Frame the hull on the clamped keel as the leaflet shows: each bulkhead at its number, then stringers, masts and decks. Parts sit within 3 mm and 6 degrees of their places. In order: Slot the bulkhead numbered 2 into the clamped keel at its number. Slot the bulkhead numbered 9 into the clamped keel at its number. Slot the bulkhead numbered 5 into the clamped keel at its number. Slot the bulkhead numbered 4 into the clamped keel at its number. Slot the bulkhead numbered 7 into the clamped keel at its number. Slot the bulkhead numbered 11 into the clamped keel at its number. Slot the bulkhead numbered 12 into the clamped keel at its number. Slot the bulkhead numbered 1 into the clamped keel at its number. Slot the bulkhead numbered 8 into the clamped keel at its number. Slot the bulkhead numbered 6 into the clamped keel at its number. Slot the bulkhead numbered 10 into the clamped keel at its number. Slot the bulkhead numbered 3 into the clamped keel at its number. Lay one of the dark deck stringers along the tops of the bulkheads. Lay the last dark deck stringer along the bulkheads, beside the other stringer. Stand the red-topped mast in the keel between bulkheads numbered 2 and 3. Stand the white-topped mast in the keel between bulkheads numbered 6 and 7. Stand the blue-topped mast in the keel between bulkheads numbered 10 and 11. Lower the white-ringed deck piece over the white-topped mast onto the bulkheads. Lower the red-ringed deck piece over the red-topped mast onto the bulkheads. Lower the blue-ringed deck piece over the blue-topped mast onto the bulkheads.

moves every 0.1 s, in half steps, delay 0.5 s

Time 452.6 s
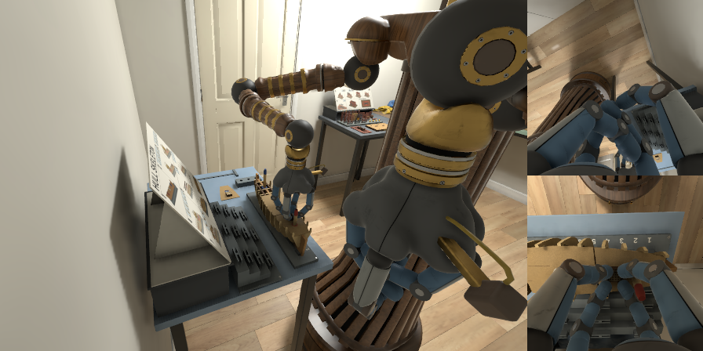C530 R529633419500600500461500408017t500482677i519499678m500519677r479500678e484553512 L542574300501600500427500431003t500516665i475500613m499493677r515500651e642520277

R503500504t500508495i484501491m500486492r516501491 Lt500501501
R503502504t500502498i492501495m500494496r508501495 Lt500500501
Rt500494500i504501499m500505500r497500499 Lt500500501
Rt500490502i509501501m500510502r492500501 Lt500501502
Rt500490503i511501502m500511503r491501502
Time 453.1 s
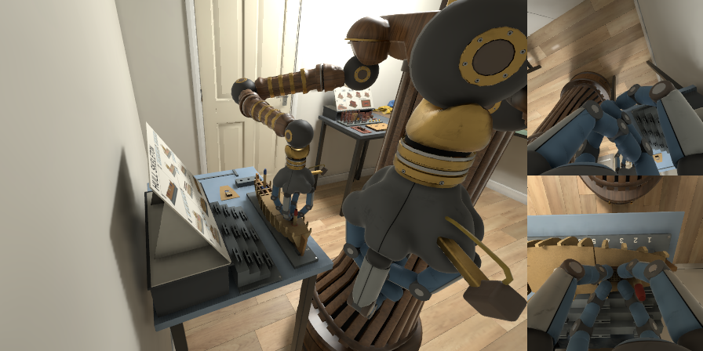C530 R529633419500600500461500408017t500482677i519499678m500518677r479499678e484553512 L542574300501600500427500431004t500516666i475500613m499493677r515500651e642520277

R500500502i508500502m500508502 Lt500501502
Ri503500501m500503501r497500501 Lt500501502
Lt500501502
R501490504
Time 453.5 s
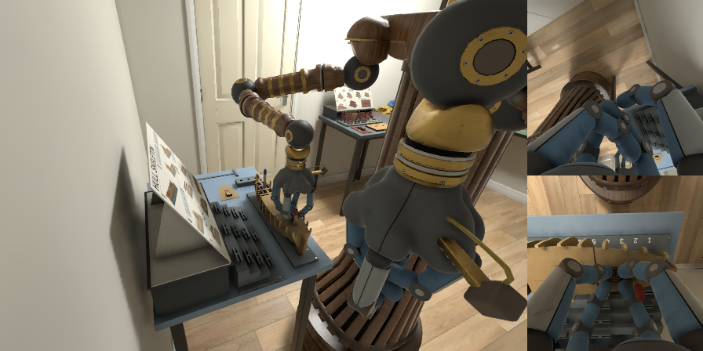C530 R529633419500600500461500408025t500477677i522500677m500522677r477500677e484553512 L542574300501600500427500431004t500517667i475500613m499493677r515500651e642520277

R499472504 Lt500499498
R489454508 Lt500500499
R468438516 Lt500500499
R447430523 Lt500500498
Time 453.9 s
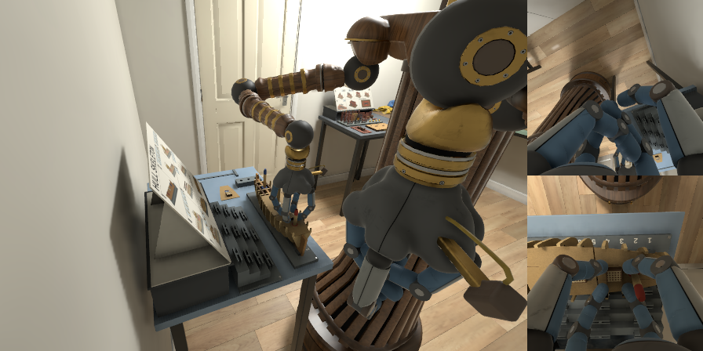C530 R529633419500600500461500408038t500471679i529500679m500529679r471500679e484553512 L542574300501600500427500431006t500518670i475500613m499493677r515500651e642520277

R434432530e501450555
R427436535e504446560 Lt500499498
R423438537 Lt500498498
R422444542500498500500
